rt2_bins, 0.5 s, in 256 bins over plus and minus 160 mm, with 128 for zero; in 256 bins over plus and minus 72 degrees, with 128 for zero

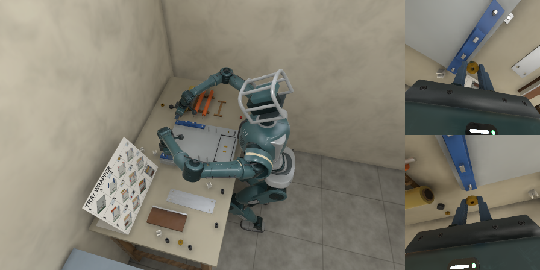R 589 -135 111, 43 1 -90, 0 100 2, 24. L 528 171 108, 0 0 -100, -42 91 -1, 25. Base. Camera 66 904 1334, 20 -59 -78, -96 -27 -5

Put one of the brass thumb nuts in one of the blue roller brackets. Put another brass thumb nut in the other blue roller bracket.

0 128 128 128 128 128 128 217 170 110 127 128 129 159 216 128 128 128
